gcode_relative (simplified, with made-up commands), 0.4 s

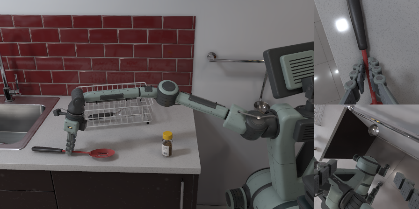R 346 -269 358, 14 52 -84, 17 -85 -50, 116. L 211 922 24, 8 24 -97, 96 -29 0, 8. Camera -880 730 765, 88 -13 -45, -15 -99 0

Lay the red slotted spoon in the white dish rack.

T2 G91 G1 X38.4 Y-35.0 Z51.2 A-1.3 B0.2 C1.4 S0.5
